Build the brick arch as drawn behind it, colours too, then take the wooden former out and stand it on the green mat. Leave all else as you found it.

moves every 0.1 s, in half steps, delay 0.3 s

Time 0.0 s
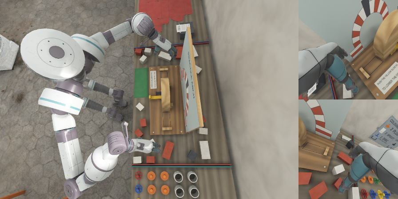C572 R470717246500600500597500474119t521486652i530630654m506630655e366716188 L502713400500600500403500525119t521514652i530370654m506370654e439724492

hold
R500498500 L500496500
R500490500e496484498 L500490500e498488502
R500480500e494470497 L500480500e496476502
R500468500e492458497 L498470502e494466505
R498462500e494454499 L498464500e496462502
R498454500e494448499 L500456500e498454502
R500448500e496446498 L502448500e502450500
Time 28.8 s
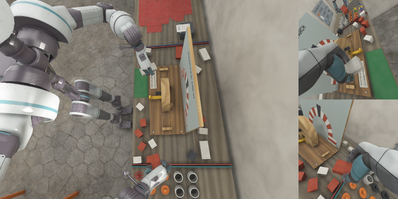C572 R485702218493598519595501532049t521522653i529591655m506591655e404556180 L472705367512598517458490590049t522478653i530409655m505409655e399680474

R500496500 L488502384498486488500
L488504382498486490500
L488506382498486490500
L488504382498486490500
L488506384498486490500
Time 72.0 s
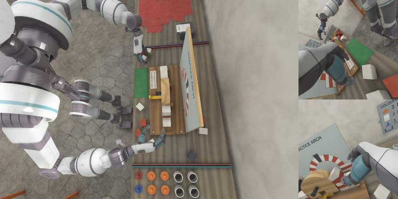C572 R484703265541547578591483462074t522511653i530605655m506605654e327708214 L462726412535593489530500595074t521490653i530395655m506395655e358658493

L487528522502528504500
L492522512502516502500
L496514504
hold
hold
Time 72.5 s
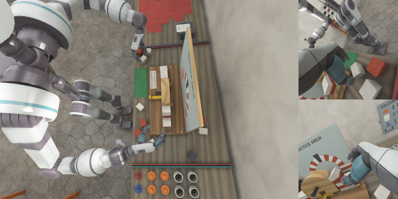C572 R484703266541547578591483463074t522511653i530605655m506605654e327708214 L456733418528593478561500580074t521490653i530395655m506395655e361659493

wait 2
R500498500502500500500
R500496502506500502500
R502492502512502504500e502500500
R502486504518502503500e502500498
R502480504524502505500e502498496
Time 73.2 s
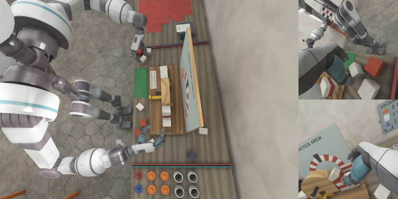C572 R484703266541546579591483462074t522511653i530605655m506605654e327708214 L456734419528594479562499579074t521490653i530395655m506395655e362661493

R502476504530502507500e502498496
R506464504538504507500e504498496
R506466504544504509500e504498494
R506462502550504512500e504498494
R506456496556504514500e504498494
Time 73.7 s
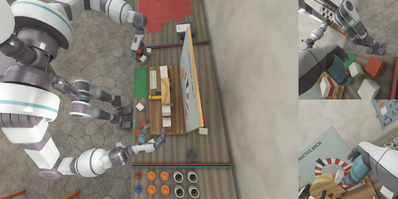C572 R484698267541534585591494459074t522511653i530605655m506605654e328708214 L456734419528594479562499579074t521490653i530395655m506395655e362660493

R508450492563504516500e506496494
R510452486569502518500e506496492
R511448482573502520500e508496492
R513452474577502522500e506496492
R515450468583502523500e506496492
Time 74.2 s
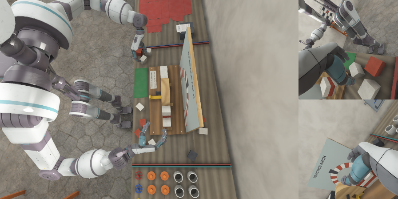C572 R486686267542498591588523459074t522511653i530605655m506605654e329707212 L456734419528594479562500579074t521490653i530395655m506395655e362661493

R517454461587500525500e508496492
R519462455589498529500e508496492
R520466449593496529500e508496492
R522472445595496531500e508496490
R524484443599496533500e508496490
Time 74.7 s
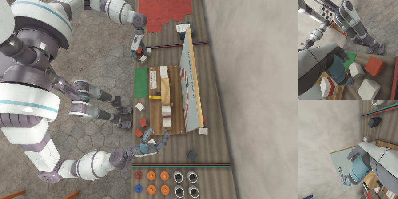C572 R490671259549448570579560489074t522511653i530605655m506605654e331706210 L456734419528594479562499579074t521490653i530395655m506395655e362660493

R524492441601494535500
R524500443603492535500
R524510445603490535500
R524520449605490533500
R525526453605490533500
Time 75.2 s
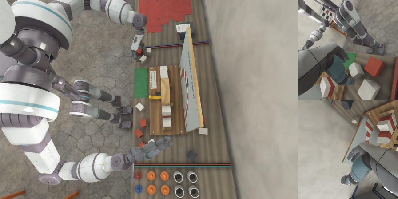C572 R497664242566427515560564548074t522511653i530605655m506605654e333705207 L456734419528594479562499579074t521490653i530395655m506395655e362660493

R523532461605490535500
R519534469605488535500
R517538477605490533500
R515540484603490531500
R512538492601490531500
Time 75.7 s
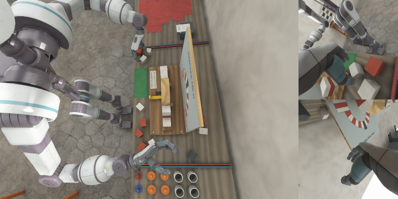C572 R504671228586461466541510591074t522511653i530605655m506605654e335704204 L456734419528594479562500579074t521490653i530395655m506395655e362660493

R510536498599492529500
R508532502595492529500
R506530506593492527500e508490488
R502526510589494527500
R500524512585496527500
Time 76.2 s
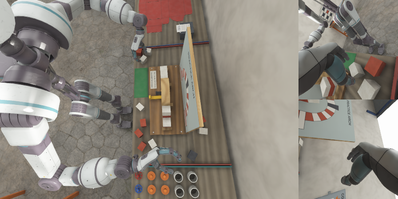C572 R507684224591522465541443571074t522511653i530605655m506605654e337702202 L456734419528594479562499579074t521490653i530395655m506395655e362660493

R500522514581496525500
R500514514575496524500e506496492
R500510514571498522500e506494490
R500508514565498522500
R498506512559500520500
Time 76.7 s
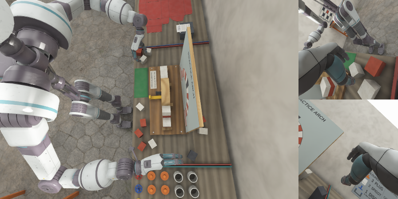C572 R508692228582557502556419516074t522511653i530605655m506605654e339700199 L456734419528594479562499579074t521490653i530395655m506395655e362661492

R498504510553500518500
R498504510547500517500e504498498
R500502510540500515500e504494492
R500502508534500513500
R498502506528500511500
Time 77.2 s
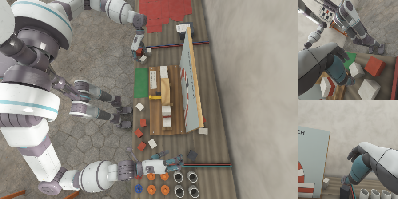C572 R507695233570560540571436471074t522511653i530605655m506605654e340699197 L456734419528594479562499579074t521490653i530395655m506395655e362660493

R498500504522500507500
R498500504514500506500
R500500502508500504500
hold
hold
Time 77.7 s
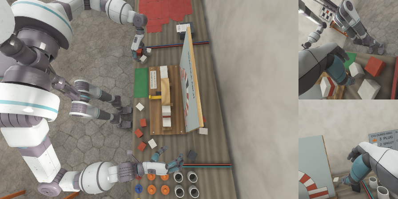C572 R506695236564554554577452457074t522511653i530605655m506605654e341698197 L456734419528594479562499579074t521490653i530395655m506395655e362660493

hold
R512502510498498504500t500499500i500501500m500501500
R527504523496494512500
R549510540495488522500m500501500
R566518552493482528500
R578520550493478532500e630440440
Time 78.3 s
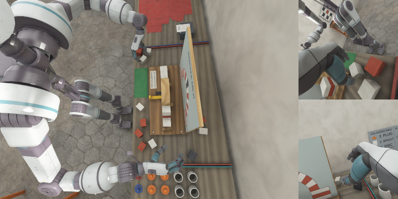C572 R507695236563554556578456456074t522511653i530605655m506605654e342698196 L456734419528594479562499579074t521490653i530395655m506395655e362660493

R579518540495476532500e633454464
R579512530497474530500e630476494
R581510522499470528500e631496520
R582504513501466526500e633508540
R586504511501464526500e640516562
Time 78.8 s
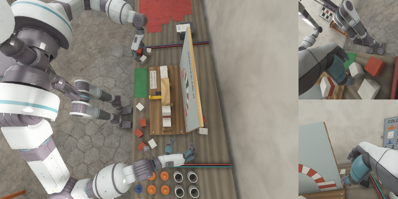C572 R522699248539569561592474470075t522510653i530606655m506606654e369689186 L456734419528594479562499579074t521490653i530395655m506395655e362660493

R588504511501464524500e651514581
R591502515501464524500e659500595
R587514525503466524500e651482589
R579528542503470522500e637466580
R560550558502480516500
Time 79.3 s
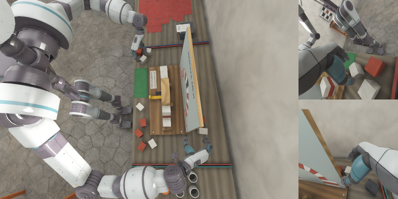C572 R541702252503574568600497499075t522510653i530606655m506606654e404691198 L456734419528594479562499579074t521490653i530395655m506395655e362660493

R542558571504490510500
R526572577504498508500
R523576581504500506500
R522572577504502504500
R520574571504502502500
